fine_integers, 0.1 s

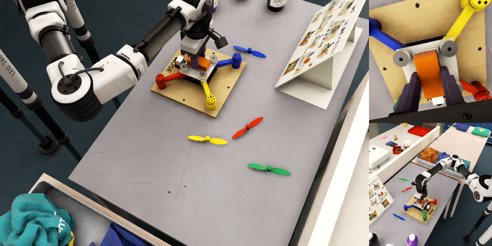R 633 135 91, 0 0 -100, 1 -100 0, 30. Base. Camera 965 -440 896, -29 40 -87, 87 48 -7
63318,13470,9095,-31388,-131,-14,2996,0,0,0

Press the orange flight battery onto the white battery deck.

63321,13472,7567,-31401,-127,46,0,16,3,0
